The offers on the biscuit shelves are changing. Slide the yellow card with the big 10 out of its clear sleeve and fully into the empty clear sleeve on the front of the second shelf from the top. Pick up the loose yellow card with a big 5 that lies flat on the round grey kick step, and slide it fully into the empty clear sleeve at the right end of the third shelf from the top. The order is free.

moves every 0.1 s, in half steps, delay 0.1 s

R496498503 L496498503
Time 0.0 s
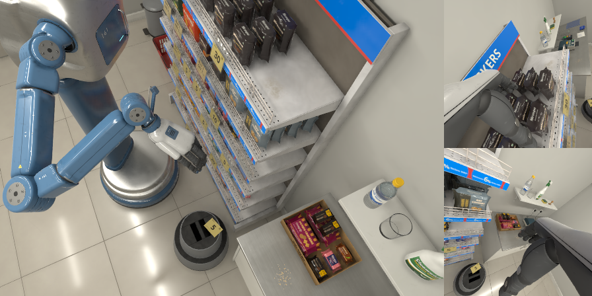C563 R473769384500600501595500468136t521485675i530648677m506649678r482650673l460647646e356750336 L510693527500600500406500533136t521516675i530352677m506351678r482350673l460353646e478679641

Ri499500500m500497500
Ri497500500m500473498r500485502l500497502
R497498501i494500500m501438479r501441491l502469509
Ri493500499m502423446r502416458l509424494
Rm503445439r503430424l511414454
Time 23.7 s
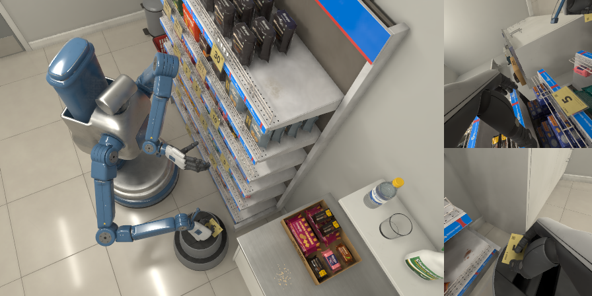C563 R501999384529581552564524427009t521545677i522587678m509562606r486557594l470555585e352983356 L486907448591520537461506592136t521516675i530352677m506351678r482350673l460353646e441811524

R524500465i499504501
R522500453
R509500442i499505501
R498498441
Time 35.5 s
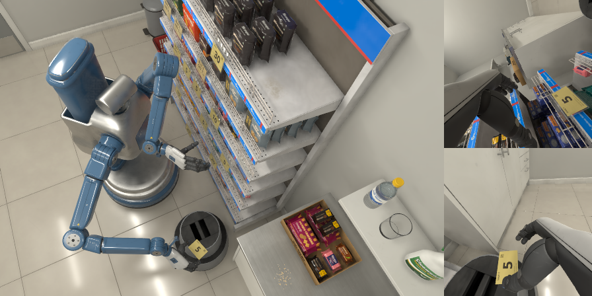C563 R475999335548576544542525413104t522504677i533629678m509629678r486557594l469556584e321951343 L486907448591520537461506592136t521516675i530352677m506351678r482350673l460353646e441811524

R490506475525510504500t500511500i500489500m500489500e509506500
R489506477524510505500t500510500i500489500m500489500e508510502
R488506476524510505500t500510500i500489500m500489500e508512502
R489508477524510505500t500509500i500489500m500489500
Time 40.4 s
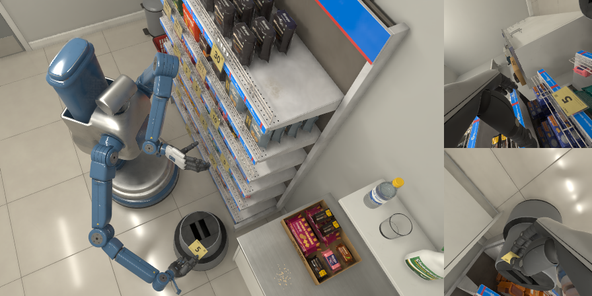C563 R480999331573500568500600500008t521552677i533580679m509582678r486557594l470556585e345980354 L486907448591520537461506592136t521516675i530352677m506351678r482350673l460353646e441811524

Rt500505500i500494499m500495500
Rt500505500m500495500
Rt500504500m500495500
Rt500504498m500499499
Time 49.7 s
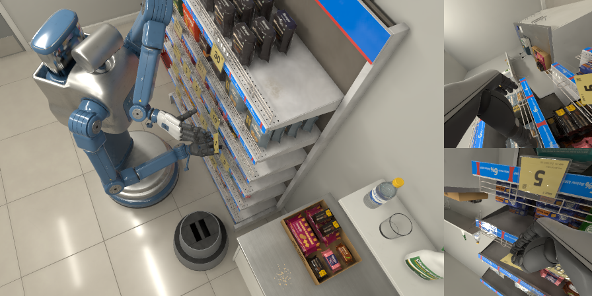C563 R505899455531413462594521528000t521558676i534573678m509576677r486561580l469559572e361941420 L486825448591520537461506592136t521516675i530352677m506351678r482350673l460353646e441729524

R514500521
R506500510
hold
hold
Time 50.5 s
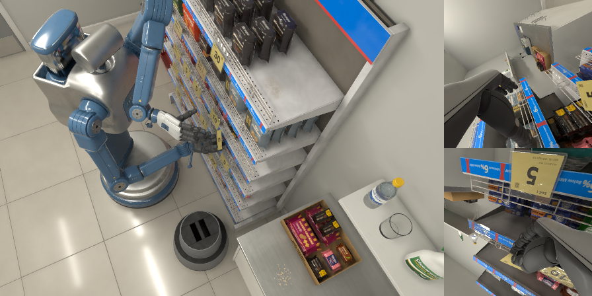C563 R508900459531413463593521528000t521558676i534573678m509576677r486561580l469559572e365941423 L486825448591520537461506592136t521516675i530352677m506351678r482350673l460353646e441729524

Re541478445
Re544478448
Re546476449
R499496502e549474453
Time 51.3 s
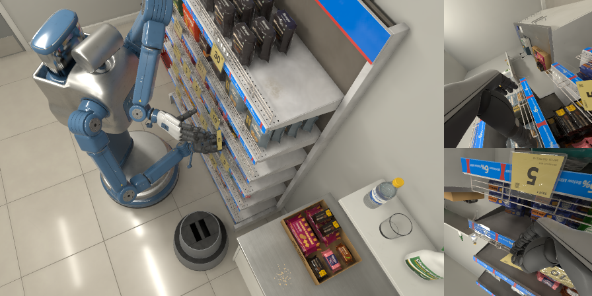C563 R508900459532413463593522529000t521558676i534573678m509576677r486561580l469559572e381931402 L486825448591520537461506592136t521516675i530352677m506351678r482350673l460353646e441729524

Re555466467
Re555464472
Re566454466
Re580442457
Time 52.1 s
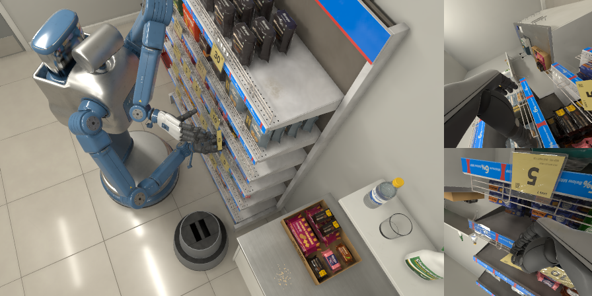C563 R508900459531413463593521528000t522558676i534573678m509576677r486561580l469559572e397920391 L486825448591520537461506592136t521516675i530352677m506351678r482350673l460353646e441729524

hold
R499502511
R499506520501498498500
R499508524
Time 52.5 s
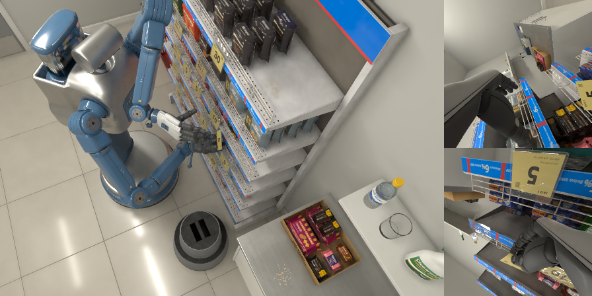C563 R508900459531412463594521528000t522558676i534573678m509576677r486561580l469559572e398920391 L486825448591520537461506592136t521516675i530352677m506351678r482350673l460353646e441729524

R499506524
R499504524e512504515
R498502521
R500500513501498498500
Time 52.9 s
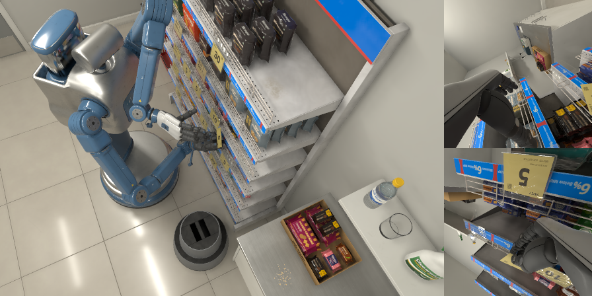C563 R508902464530412462594520529000t522558676i534573678m509576677r486561580l469559572e399921395 L486825448591520537461506592136t521516675i530352677m506351678r482350673l460353646e441729524

hold
R498498504500500500500
hold
hold
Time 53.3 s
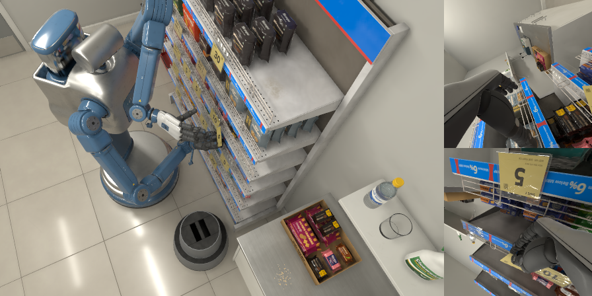C563 R508902466530412462594519529000t522558676i534573678m509576677r486561580l469559572e400922396 L486825448591520537461506592136t521516675i530352677m506351678r482350673l460353646e441729524

R504498502
R505500503
R507500504
R507500504
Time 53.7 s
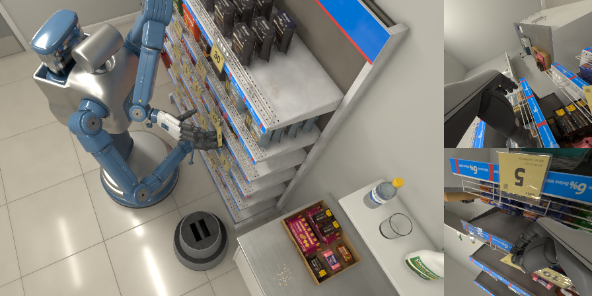C563 R509902466530412462594519529000t522558676i534573678m509576677r486561580l469559572e400922397 L486825448591520537461506592136t521516675i530352677m506351678r482350673l460353646e441729524

hold
hold
hold
R500496496
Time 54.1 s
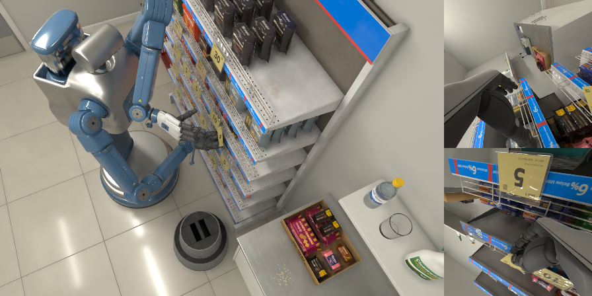C563 R510902466530412462594519529000t522558676i534573678m509576677r486561580l469559572e401922397 L486825448591520537461506592136t521516675i530352677m506351678r482350673l460353646e441729524

R501496489
R504496488
R505498489
hold
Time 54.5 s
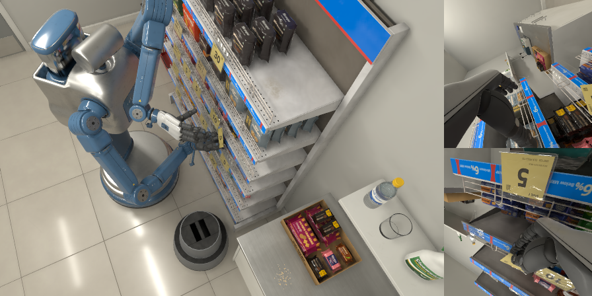C563 R511902464530413462594520529000t522558676i534573678m509576677r486561580l469559572e401921396 L486825448591520537461506592136t521516675i530352677m506351678r482350673l460353646e441729524

R501498498
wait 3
R496498504
hold
R496498507
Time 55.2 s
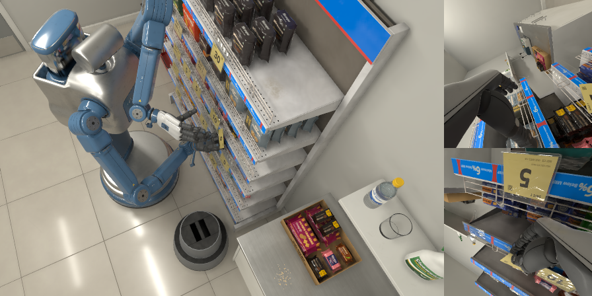C563 R511902463530412462594519529000t522558676i534573678m509576677r486561580l469559572e401921395 L486825448591520537461506592136t521516675i530352677m506351678r482350673l460353646e441729524

R496498507
R495498509
R496498507
R496498507t504517495i497489496m499494498
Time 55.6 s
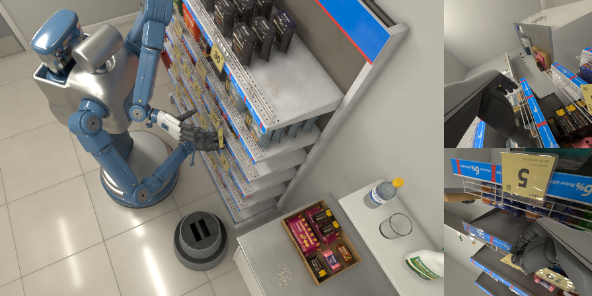C563 R511902464530413462594519529000t522558676i534573678m509576677r486561580l469559572e401921396 L486825448591520537461506592136t521516675i530352677m506351678r482350673l460353646e441729524

R496498507
R499498502
hold
hold
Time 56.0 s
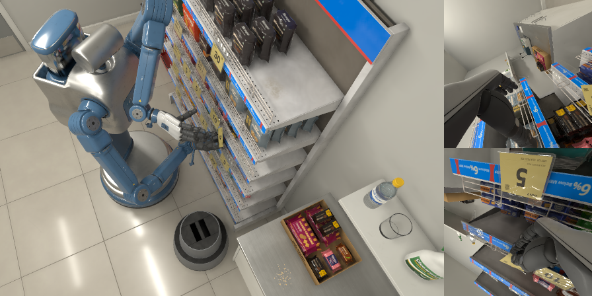C563 R510902464530413462594519529000t522558677i534573678m509577678r486561580l469559572e401922396 L486825448591520537461506592136t521516675i530352677m506351678r482350673l460353646e441729524

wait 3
R498498504
R497498505
hold
R497498505
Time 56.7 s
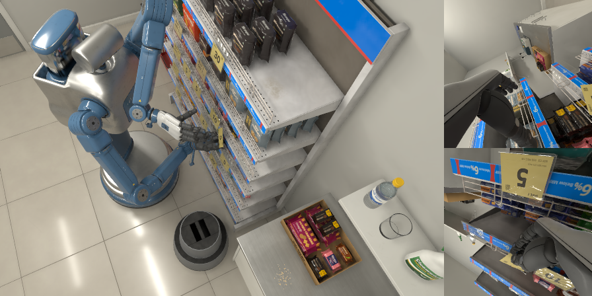C563 R510902464530413462594519529000t522558677i534573678m509577678r486561580l469559572e400922396 L486825448591520537461506592136t521516675i530352677m506351678r482350673l460353646e441729524

hold
hold
hold
R500498504500498500500
R499496506500494500500
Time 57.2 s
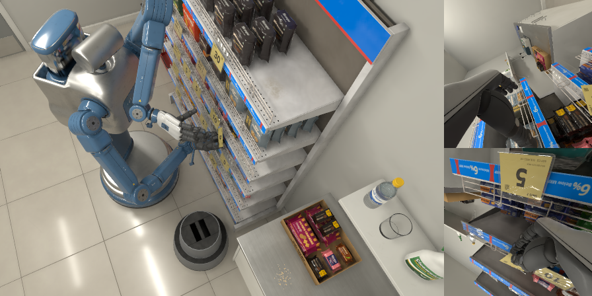C563 R510902465530413462594519529000t522558677i534573678m509577678r486561580l469559572e400922396 L486825448591520537461506592136t521516675i530352677m506351678r482350673l460353646e441729524

R497494501496488503500
R497490496494480508500
R497488496494476512500
R497488496495478513500
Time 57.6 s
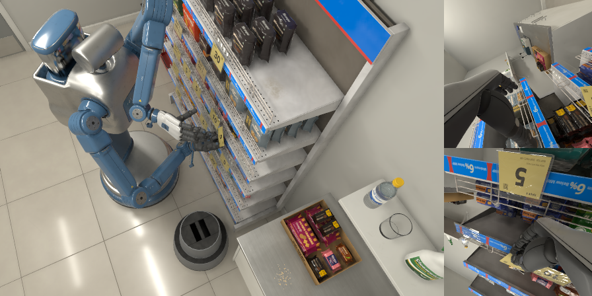C563 R510901465538413468589524539000t522558677i534573678m509577678r486561580l469559572e399919391 L486825448591520537461506592136t521516675i530352677m506351678r482350673l460353646e441729524

R496492498497478514500
R497494501499478515500
R497494501501478516500
R497494501502480514500
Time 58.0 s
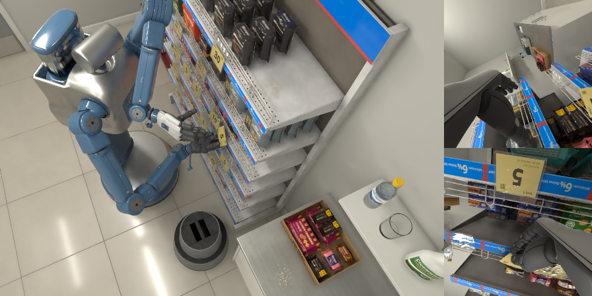C563 R511900465552418475578534552000t522558677i534573678m509577678r486561580l469559572e396913380 L486825448591520537461506592136t521516675i530352677m506351678r482350673l460353646e441729524

R497494501500488509500
hold
hold
hold
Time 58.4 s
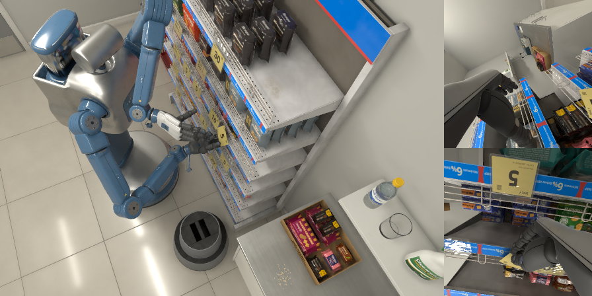C563 R511900465558421479572538558000t522558677i534573678m509577678r486561580l469559572e394909374 L486825448591520537461506592136t521516675i530352677m506351678r482350673l460353646e441729524

R499498502501494503500e505484487
R498496504503486508500
R499496502503482513500
R498496504504482513500
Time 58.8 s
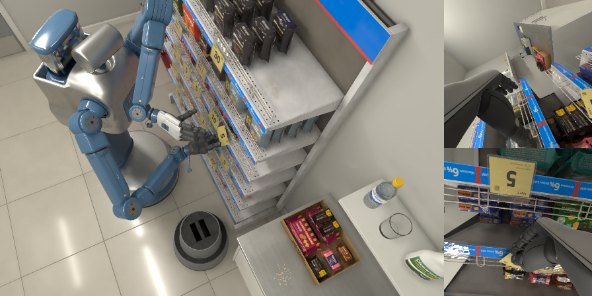C563 R511900465562424482567540563000t522558677i534573678m509577678r486561580l469559572e394906371 L486825448591520537461506592136t521516675i530352677m506351678r482350673l460353646e441729524

R499496502503484513500
R498496504504484511500
hold
hold
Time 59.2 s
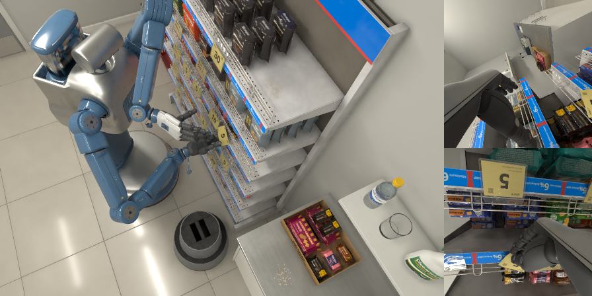C563 R511900465570430487555543571000t522558677i534573678m509577678r486561580l469559572e393901365 L486825448591520537461506592136t521516675i530352677m506351678r482350673l460353646e441729524

hold
hold
hold
R499498502500496504500
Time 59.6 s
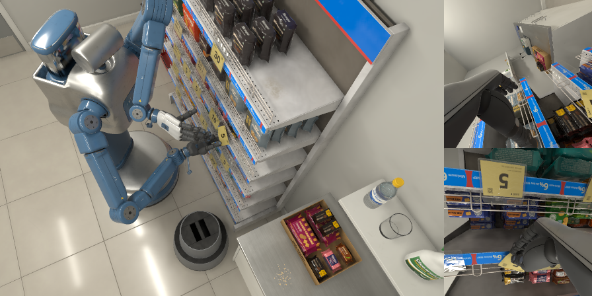C563 R512900465570430487555543571000t522558677i534573678m509577678r486561580l469559572e393900365 L486825448591520537461506592136t521516675i530352677m506351678r482350673l460353646e441729524

R500498500502494505500
R499498502
R497498505499498502500
R496498507
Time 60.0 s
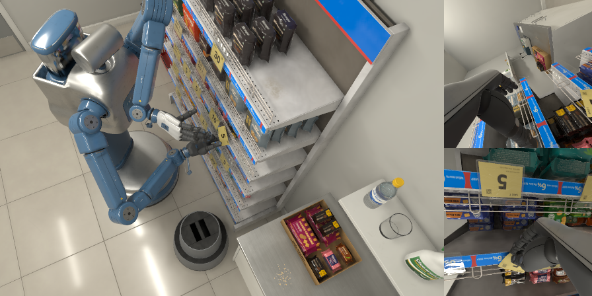C563 R512900466573432489552544573000t522558677i534573678m509577678r486561580l469559572e392899364 L486825448591520537461506592136t521516675i530352677m506351678r482350673l460353646e441729524

R496498507t503516493m499492496
R496498507
R496498507
hold
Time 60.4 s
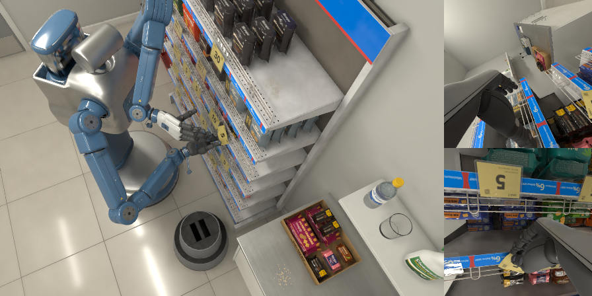C563 R511900466573432489552544573000t521557676i534572678m508576677r486561580l469559572e392899364 L486825448591520537461506592136t521516675i530352677m506351678r482350673l460353646e441729524

hold
hold
R497498505500504496500
R497498510498508490500
R497500510496510489500
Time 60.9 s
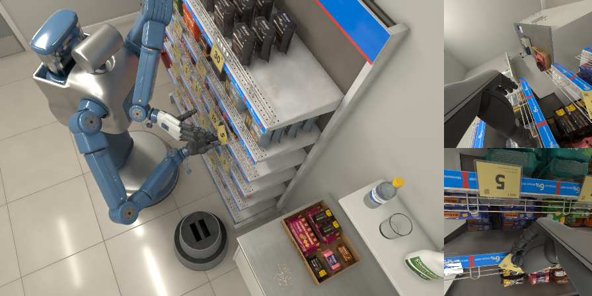C563 R511900467572432489553544573000t521557676i534572678m508576677r486561580l469559572e392900364 L486825448591520537461506592136t521516675i530352677m506351678r482350673l460353646e441729524

R497500510496510489500
R497498510496510489500
R496498512496512489500
R495498511497512492500t503517494i497491496m500494497e512518524
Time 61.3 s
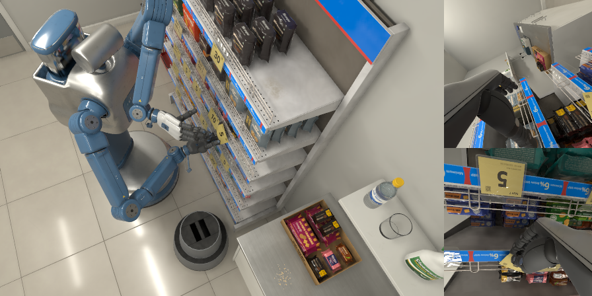C563 R510900468565426485561541568000t521557676i534572678m508576677r486561580l469559572e394905369 L486825448591520537461506592136t521516675i530352677m506351678r482350673l460353646e441729524

R494498512497510492500
R494498512496510494500
R493500510498510495500
R494498508
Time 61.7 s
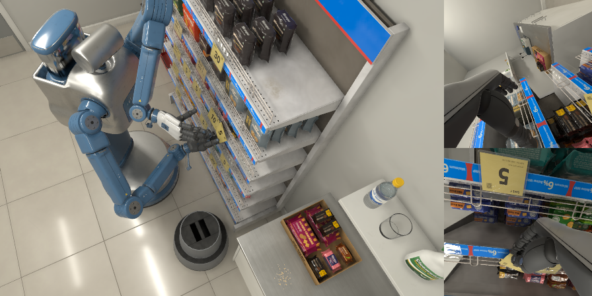C563 R509900470560422482569538561000t521557676i533572678m509576677r486561580l469559572e395908374 L486825448591520537461506592136t521516675i530352677m506351678r482350673l460353646e441729524

hold
R499498502498500499500
R499498502
hold
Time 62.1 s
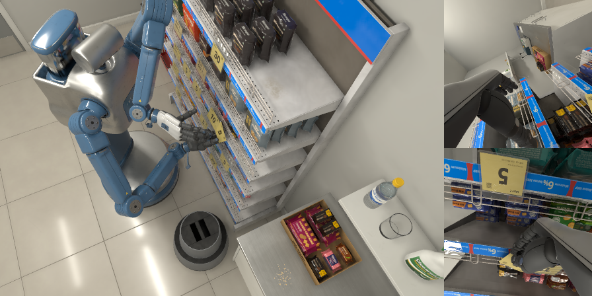C563 R508900471558421481571537560000t521557676i533572678m509576677r486561580l469559572e395910376 L486825448591520537461506592136t521516675i530352677m506351678r482350673l460353646e441729524

hold
hold
R498498504498510495500
R498500504497518487500
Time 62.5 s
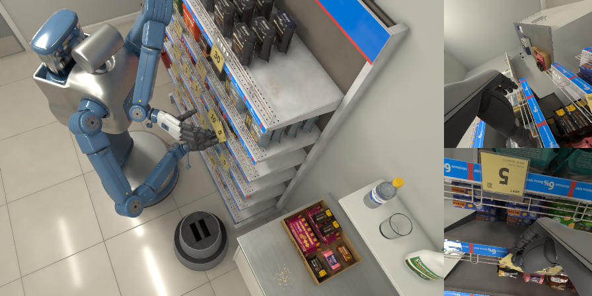C563 R508900471558421481571538559000t521557676i533572678m509576677r486561580l469559572e395910376 L486825448591520537461506592136t521516675i530352677m506351678r482350673l460353646e441729524

R498502504496522485500
R498500504496522487500
R498500504497522487500
R499500502497522487500
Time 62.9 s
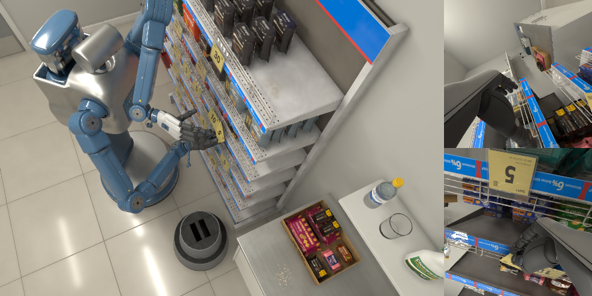C563 R508900470547415476582532547000t521557676i533572678m509576677r486561580l469559572e397916384 L486825448591520537461506592136t521516675i530352677m506351678r482350673l460353646e441729524

R501502498499518488500
R505502494498514490500
R507502490499512493500
R509502491499512493500
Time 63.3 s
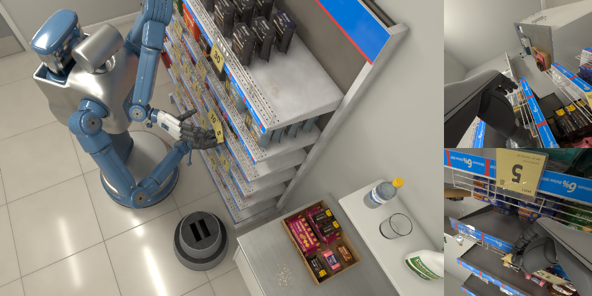C563 R508900469536411471590525535000t521557676i533572678m509576677r486561580l469559572e398920391 L486825448591520537461506592136t521516675i530352677m506351678r482350673l460353646e441729524

R509500491499510493500
R507500490499510493500
R505500489501508494500
R505500491502508496500e513500509
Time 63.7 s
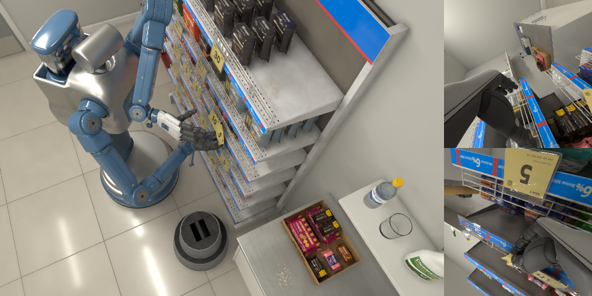C563 R509901467530409470593521529000t521557676i533572678m509576677r486561580l469559572e400921395 L486825448591520537461506592136t521516675i530352677m506351678r482350673l460353646e441729524

R504498493e509498505
hold
R499498502
hold
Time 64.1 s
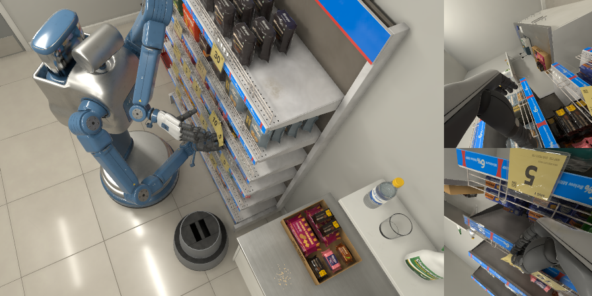C563 R510901464526409468595518525000t521557676i533572678m509576677r486561580l469559572e401921396 L486825448591520537461506592136t521516675i530352677m506351678r482350673l460353646e441729524

hold
hold
R501498498498502499500
R501498494498504499500
